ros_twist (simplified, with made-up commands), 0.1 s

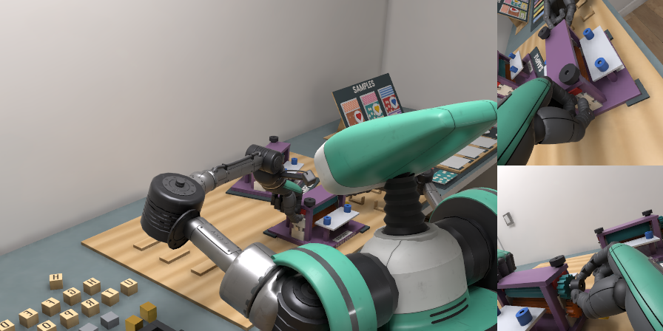R 591 -348 904, -5 94 -35, 89 20 41, 0, tips 14 41 122, 15 67 124, 7 45 63, -10 43 56, -22 42 50. L 539 -112 892, 0 1 -100, -40 92 1, 0, tips 35 -65 103, 21 -42 64, 6 -40 64, -10 -37 58, -22 -37 54. Base. Camera -492 747 1566, 76 -54 -37, -57 -82 2

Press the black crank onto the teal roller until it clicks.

right_twist: {linear: {x: -0.009, y: 0.023, z: 0.006}, angular: {x: 0.00, y: 0.00, z: 0.00}}
right_gripper: {position: 0.000}
right_thumb: {thumb_x: 0.000, thumb_y: 0.000, thumb_z: 0.000}
right_index: {index_x: 0.000, index_y: 0.000, index_z: 0.000}
right_middle: {middle_x: 0.000, middle_y: 0.000, middle_z: 0.000}
right_ring: {ring_x: 0.000, ring_y: 0.000, ring_z: 0.000}
right_little: {little_x: 0.000, little_y: 0.000, little_z: 0.000}
left_twist: {linear: {x: 0.005, y: -0.012, z: -0.004}, angular: {x: 0.00, y: 0.00, z: 0.00}}
left_gripper: {position: 0.000}
left_thumb: {thumb_x: 0.000, thumb_y: 0.000, thumb_z: 0.000}
left_index: {index_x: 0.000, index_y: 0.000, index_z: 0.000}
left_middle: {middle_x: 0.000, middle_y: 0.000, middle_z: 0.000}
left_ring: {ring_x: 0.000, ring_y: 0.000, ring_z: 0.000}
left_little: {little_x: 0.000, little_y: 0.000, little_z: 0.000}
cmd_vel: {linear: {x: 0.000, y: 0.000}, angular: {z: 0.00}}
